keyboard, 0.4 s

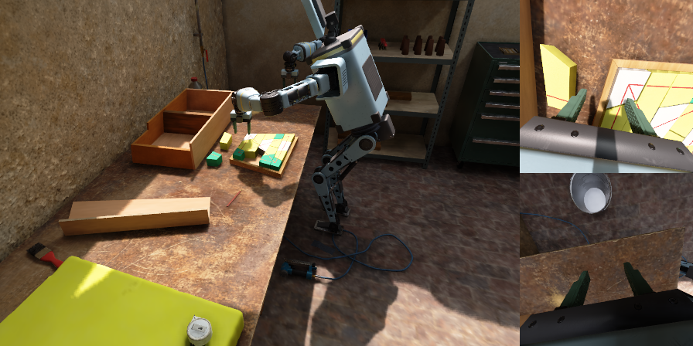R 175 876 2324, 0 100 0, 98 0 -22, 61. L -131 917 1765, 1 100 0, 97 -1 -25, 69. Base. Camera 1007, -2 56 83, 100 3 0

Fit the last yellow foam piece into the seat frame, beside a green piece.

L> a81 w14 q4
